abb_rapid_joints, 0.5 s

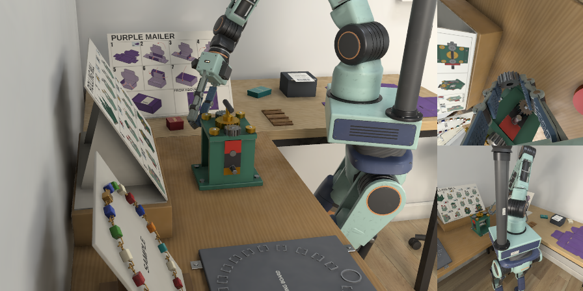R joints 43 34 30 124 44 32 -34, 461 48 116, 20 58 -79, -31 -73 -61, 38. Torso joints 389. Base. Camera 193 1386 633, 14 -90 -41, -99 -16 3
MoveAbsJ [43.1,33.9,30.3,124.4,43.9,32.0,-34.5], vmax, fine, tool0;
g_MoveTo 38.3;
Set_torso [389.0];
Set_base [0.0,0.0,0.0];

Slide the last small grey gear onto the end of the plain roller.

MoveAbsJ [46.3,35.5,34.3,120.0,29.9,40.2,-56.6], vmax, fine, tool0;
g_MoveTo 29.0;
